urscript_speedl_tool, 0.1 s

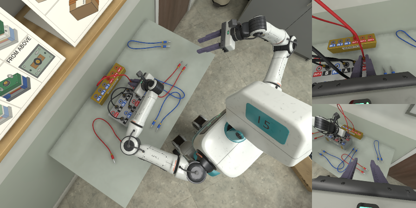R 225 769 483, -70 71 10, 14 0 99, 50. L -155 966 359, -59 72 37, 52 0 85, 12. Base. Camera 1085, 0 97 22, 100 0 0

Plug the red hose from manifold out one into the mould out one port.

speedl(in_tool([0.000, 0.000, 0.000, 0.00, 0.00, 0.00]), a=5) # right
rq_move(155) # right
speedl(in_tool([-0.006, 0.008, 0.010, 0.02, 0.08, 0.02]), a=5) # left
rq_move(254) # left
set_base([0.000, 0.000, 0.00])
